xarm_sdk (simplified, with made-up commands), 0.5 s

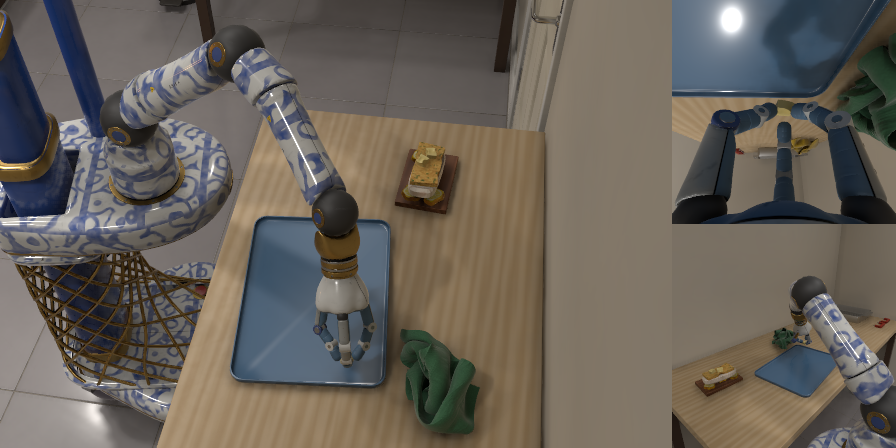R 467 -488 62, 4 -53 -85, 85 -43 31, 17, tips 0 -18 146, 14 9 146, -14 8 146. Base. Camera 466 -1212 1274, -1 64 -77, 100 -3 -3
arm.set_servo_cartesian([466.7, -487.6, 61.8, 160.2, 25.4, 54.4])
arm.set_gripper_position(104)
arm.move_thumb(0.0, -17.5, 146.2)
arm.move_index(14.1, 9.0, 146.4)
arm.move_middle(-13.6, 8.3, 145.6)
base.move(0.0, 0.0, 0.0)

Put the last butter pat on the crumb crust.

arm.set_servo_cartesian([505.5, -397.7, 105.7, 151.8, 11.8, 62.7])
arm.set_gripper_position(99)
arm.move_thumb(0.0, -16.8, 146.0)
arm.move_index(13.8, 8.3, 145.1)
arm.move_middle(-13.4, 8.3, 145.7)
base.move(0.0, -0.1, 0.0)
